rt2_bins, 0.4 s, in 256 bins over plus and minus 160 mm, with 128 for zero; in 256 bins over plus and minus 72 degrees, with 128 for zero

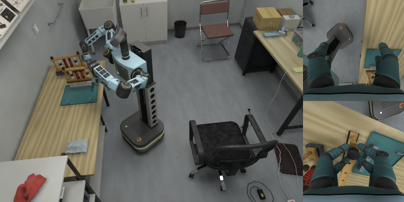R 186 -514 967, 0 0 -100, 28 96 1, 18, tips 19 -17 131, 19 17 131, -19 17 131, -19 -17 131. L 349 36 1126, 0 0 -100, 81 -59 0, 112, tips 19 66 131, 19 -66 131, -19 -66 131, -19 66 131. Base. Camera 784 1250 2262, -41 -54 -74, -76 65 -5

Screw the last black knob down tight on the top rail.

0 128 129 128 128 128 207 215 128 128 128 128 128 128 128 128 128 128 128 128 128 128 128 128 128 128 0 128 128 128 128 128 128 128 128 128 128 128 128 128 128 128
